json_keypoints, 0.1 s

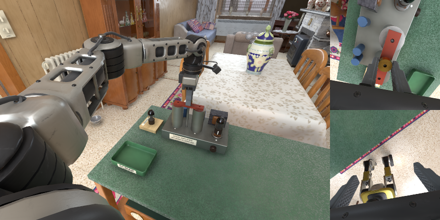R 370 -161 1257, 0 0 -100, 0 -100 0, 110. L 549 378 970, 0 0 -100, -88 -48 0, 26. Base. Head 45 35. Camera 102 63 1301, 57 58 -57, 71 -70 0
{"right": {"points": [370.3, -161.2, 1376.8, 370.2, -96.3, 1256.8, 370.2, -226.3, 1256.9]}, "left": {"points": [548.6, 378.0, 1089.9, 528.9, 366.9, 969.9, 569.2, 389.0, 970.0]}, "base": [0.0, 0.0, 0.000], "head": [0.793, 0.612]}

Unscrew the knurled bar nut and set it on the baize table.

{"right": {"points": [369.7, -161.6, 1377.0, 369.7, -96.6, 1257.0, 369.7, -226.6, 1257.0]}, "left": {"points": [548.7, 377.8, 1092.8, 538.4, 362.5, 972.7, 559.8, 393.4, 972.8]}, "base": [-0.1, 0.0, 0.000]}
